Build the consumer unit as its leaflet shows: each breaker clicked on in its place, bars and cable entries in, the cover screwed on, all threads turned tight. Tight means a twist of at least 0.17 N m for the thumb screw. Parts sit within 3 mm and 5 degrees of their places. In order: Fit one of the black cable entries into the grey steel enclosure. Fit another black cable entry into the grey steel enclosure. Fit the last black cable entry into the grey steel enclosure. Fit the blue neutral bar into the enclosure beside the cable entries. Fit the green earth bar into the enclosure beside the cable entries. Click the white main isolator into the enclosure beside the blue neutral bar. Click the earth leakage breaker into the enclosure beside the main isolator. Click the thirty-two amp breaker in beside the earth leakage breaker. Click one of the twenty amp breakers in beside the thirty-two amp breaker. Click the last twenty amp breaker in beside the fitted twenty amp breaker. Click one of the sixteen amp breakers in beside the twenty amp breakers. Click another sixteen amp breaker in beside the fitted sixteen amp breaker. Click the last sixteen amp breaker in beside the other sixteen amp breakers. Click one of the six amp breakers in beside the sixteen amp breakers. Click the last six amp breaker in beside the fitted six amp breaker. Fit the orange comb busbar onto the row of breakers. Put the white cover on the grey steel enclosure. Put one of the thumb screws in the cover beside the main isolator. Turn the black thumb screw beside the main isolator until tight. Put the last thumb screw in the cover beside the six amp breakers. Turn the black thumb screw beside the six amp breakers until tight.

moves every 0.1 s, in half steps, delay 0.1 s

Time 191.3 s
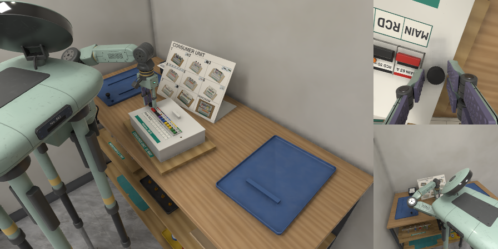C540 R454681511500600500419500558030e369637536

R500500500500390500500e493482489
R500500502500392498500e496496498
R500500500500390500500e500506504
R500500500500392500500e504508504
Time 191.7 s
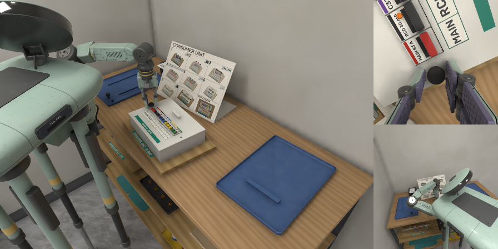C540 R454681511500600500402500481029e367632533

R500500500500402500488e500504502
R500498500500480500500
R500500500500564500500
R500500500500604500500e518550524
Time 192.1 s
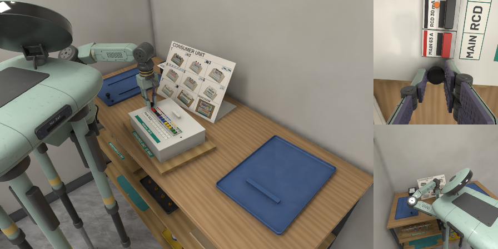C540 R454681511500600500416500446024e368634534

R500500500500614500500e511528513
R500500500500612500492e504510504
R500500500500610500500e502504502
R500500500500612500500e500502500
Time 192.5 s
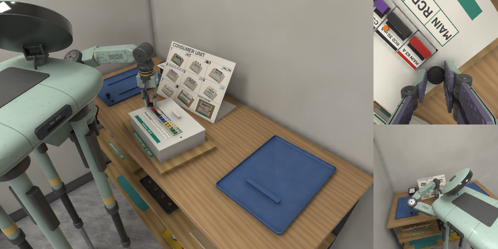C540 R454681511500600500403500526023e370640537

R500500500500596500510e500500500
R500500500500518500506e491476489
R500500500500436500500
R498500500500396500500
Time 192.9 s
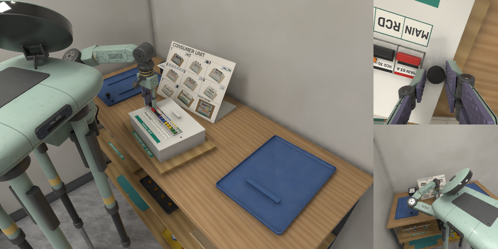C540 R454681511500600500419500558029e370639537

R500500500500392500500e490472485
R500500500500390500500e500500500
R500500500500390500500e498500500
R500500500500390500500e498492496
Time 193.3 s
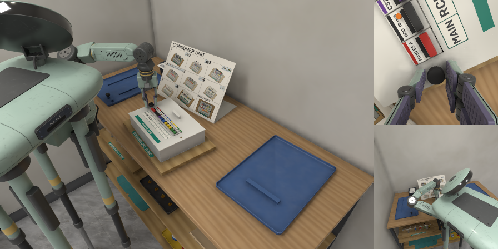C540 R454681511500600500402500480029e368632533

R500500500500404500488e501510506
R500500500500476498500e510538519
R500500500500556500500
R500500500500594500500e518546522
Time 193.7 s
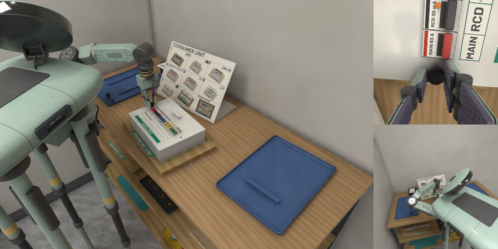C540 R454681511500600500417500445024e368635535

R500500500500600500500e505522511
R500500500500600500492e502500500
R500500500500598500500e500504502
R500500500500598500500e498500500
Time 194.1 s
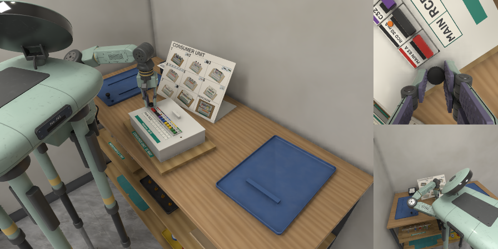C540 R454681511500600500401500516023e370640537

R500500500500592500500e504506502
R500500500500556500504
R500500502500522500500
R500500500500504500500
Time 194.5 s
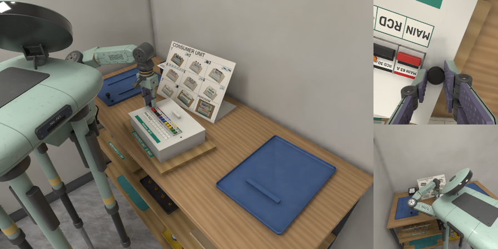C540 R454681511500600500423500564023e371642538

hold
hold
hold
R500500500500458500510
R500500500500416500506
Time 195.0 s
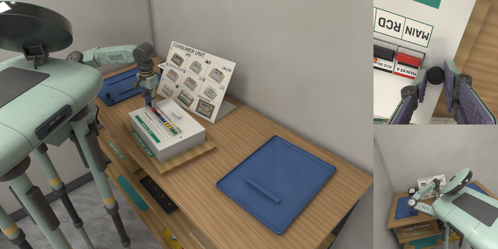C540 R454681511500600500421500561023e371643538

R500500500500402500500
R500500500500400500500
R500500502500402500500e492472485
R500500500500402500500e500504502
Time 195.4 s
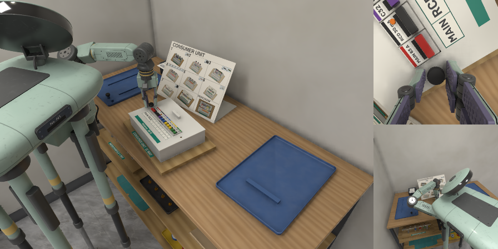C540 R454681511500600500400500492029e368632533

R500500500500402500500e500504502
R500500500500416500488e502504502
R500498500500486500500
R500500500500568500500
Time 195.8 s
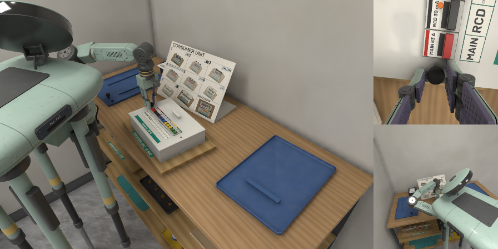C540 R454681511500600500423500436026e368632533

R500500500500604500500
R500500500500610500500e510532515
R500500500500612500492e498500500
R500500500500610500500e494490495
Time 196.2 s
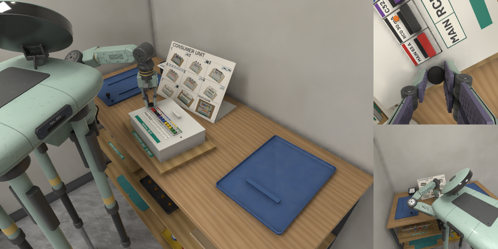C540 R454681511500600500400500506023e371641538

R500500500500610500500e498504502
R500500500500598500510e496494498
R500500500500518500506e488464483
R500500500500434500500
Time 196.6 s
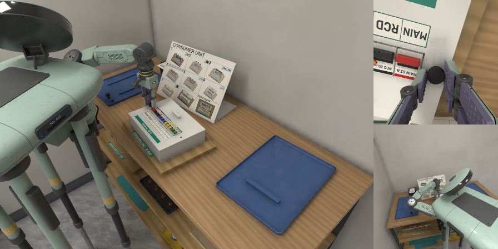C540 R454681511500600500428500569026e370640537

R500500500500396500500e486460478
R500500500500390500500e493480489
R500500500498390500500e496496498
R500500500500390500500e500506504
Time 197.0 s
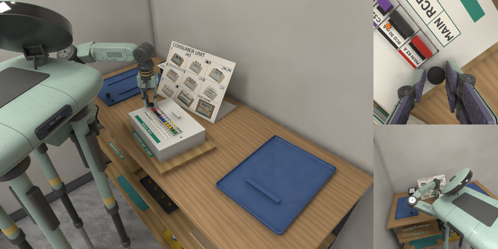C540 R454681511500600500400500501029e368632533

R500500500500388500500e502508504
R500500500500404500488e500504502
R500500500500480500500
R500500500500564500500
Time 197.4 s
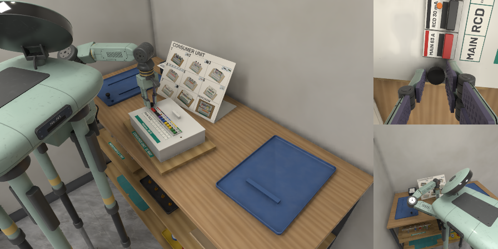C540 R454681511500600500423500437026e368632533

R500500500500604500500e518548524
R500500500500612500500e506530515
R500500500500610500492e502510504
R500500500500612500500e500504502
